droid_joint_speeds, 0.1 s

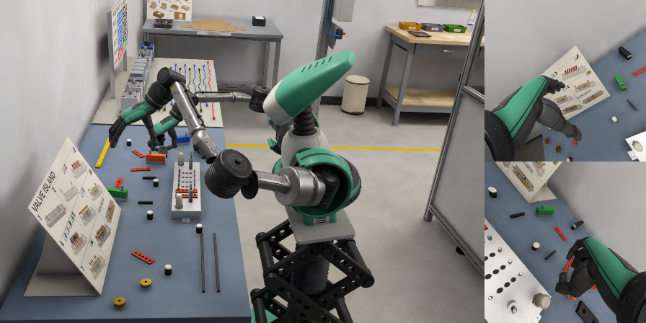R joints 92 83 -75 114 86 -61 12, 508 -311 99, 0 1 -100, 94 34 0, 18, tips 17 24 106, 17 71 108, 6 43 74, -10 40 66, -21 39 60. L joints 116 25 -70 84 70 -98 55, 570 58 302, 0 0 -100, -100 0 0, 96, tips 15 12 123, 21 -106 124, 4 -106 125, -13 -107 122, -28 -104 102. Torso joints 215. Base. Camera 424 1395 897, -11 -89 -44, -99 9 7

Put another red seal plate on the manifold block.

[0.02, -0.05, 0.01, 0.02, -0.05, -0.04, 0.07, 0.81, 0.000, 0.000, 0.000, 0.000, 0.000, 0.000, 0.000, 0.000, 0.000, 0.000, 0.000, 0.000, 0.000, 0.000, 0.000, -0.02, 0.07, 0.02, 0.04, 0.01, 0.02, -0.02, 0.00, 0.000, 0.000, 0.000, 0.000, 0.000, 0.000, 0.000, 0.000, 0.000, 0.000, 0.000, 0.000, 0.000, 0.000, 0.000, 0.000, 0.000, 0.000, 0.00]
